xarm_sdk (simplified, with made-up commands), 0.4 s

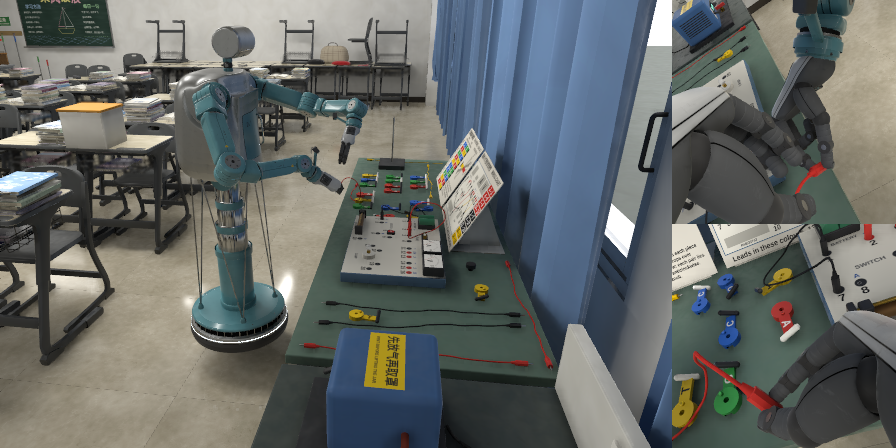R 504 -122 120, 13 82 -56, 86 -37 -34, 1, tips 14 36 125, 16 59 125, 6 44 67. L 519 -56 222, -20 1 -98, -6 100 3, 25, tips 15 -27 124, 24 -67 125, 7 -67 125. Base. Camera 743 -1997 759, -12 91 -39, 99 13 0
right.set_servo_cartesian([503.6, -122.3, 120.0, -148.6, -48.8, 41.8])
right.set_gripper_position(6)
right.move_thumb(14.4, 35.5, 124.7)
right.move_index(15.9, 58.7, 125.4)
right.move_middle(6.3, 43.8, 67.2)
left.set_servo_cartesian([518.6, -55.9, 222.4, 178.4, -11.4, -176.0])
left.set_gripper_position(219)
left.move_thumb(15.2, -27.1, 124.2)
left.move_index(23.7, -66.6, 125.5)
left.move_middle(6.7, -67.1, 124.8)
base.move(0.0, 0.0, 0.0)

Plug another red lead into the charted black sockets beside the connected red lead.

right.set_servo_cartesian([493.2, -80.4, 127.2, -116.2, -55.3, 5.3])
right.set_gripper_position(2)
right.move_thumb(15.3, 42.5, 122.8)
right.move_index(16.7, 53.4, 123.8)
right.move_middle(6.2, 43.7, 67.0)
left.set_servo_cartesian([518.5, -55.9, 222.3, 178.4, -11.4, -176.0])
left.set_gripper_position(220)
left.move_thumb(15.3, -27.0, 124.1)
left.move_index(23.6, -66.6, 125.4)
left.move_middle(6.7, -67.2, 124.7)
base.move(0.1, -0.2, 0.0)
